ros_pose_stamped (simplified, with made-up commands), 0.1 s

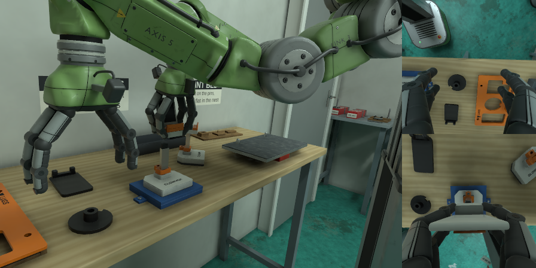R 414 161 165, 14 -4 -99, -25 -97 0, 43, tips 18 -29 146, 18 30 146, -18 30 146, -18 -29 146. L 373 440 161, 0 0 -100, 25 97 0, 118, tips 19 67 147, 18 -67 147, -18 -67 147, -18 67 146. Base. Camera 53 697 318, 44 -86 -24, -88 -47 7
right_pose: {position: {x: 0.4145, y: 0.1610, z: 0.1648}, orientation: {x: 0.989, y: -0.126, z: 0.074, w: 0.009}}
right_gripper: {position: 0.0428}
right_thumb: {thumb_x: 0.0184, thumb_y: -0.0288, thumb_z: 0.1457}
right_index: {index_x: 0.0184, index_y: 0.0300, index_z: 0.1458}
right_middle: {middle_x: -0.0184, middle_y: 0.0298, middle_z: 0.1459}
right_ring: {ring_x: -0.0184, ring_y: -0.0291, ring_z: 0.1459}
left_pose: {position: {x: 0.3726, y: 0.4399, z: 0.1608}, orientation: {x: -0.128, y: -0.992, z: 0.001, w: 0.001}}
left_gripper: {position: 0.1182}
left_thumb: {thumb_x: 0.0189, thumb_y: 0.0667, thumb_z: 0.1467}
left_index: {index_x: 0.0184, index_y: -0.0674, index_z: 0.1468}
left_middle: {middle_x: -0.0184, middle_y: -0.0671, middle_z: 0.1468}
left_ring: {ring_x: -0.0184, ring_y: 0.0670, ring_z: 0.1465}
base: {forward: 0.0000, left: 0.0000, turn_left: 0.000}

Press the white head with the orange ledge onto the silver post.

right_pose: {position: {x: 0.4190, y: 0.1612, z: 0.1521}, orientation: {x: 0.989, y: -0.126, z: 0.073, w: 0.009}}
right_gripper: {position: 0.0276}
right_thumb: {thumb_x: 0.0184, thumb_y: 0.0111, thumb_z: 0.1258}
right_index: {index_x: 0.0184, index_y: -0.0260, index_z: 0.1108}
right_middle: {middle_x: -0.0184, middle_y: -0.0262, middle_z: 0.1098}
right_ring: {ring_x: -0.0184, ring_y: 0.0259, ring_z: 0.1119}
left_pose: {position: {x: 0.3727, y: 0.4397, z: 0.1608}, orientation: {x: -0.128, y: -0.992, z: 0.000, w: 0.001}}
left_gripper: {position: 0.1185}
left_thumb: {thumb_x: 0.0189, thumb_y: 0.0676, thumb_z: 0.1467}
left_index: {index_x: 0.0184, index_y: -0.0674, index_z: 0.1469}
left_middle: {middle_x: -0.0184, middle_y: -0.0671, middle_z: 0.1467}
left_ring: {ring_x: -0.0184, ring_y: 0.0675, ring_z: 0.1465}
base: {forward: 0.0001, left: -0.0001, turn_left: 0.000}
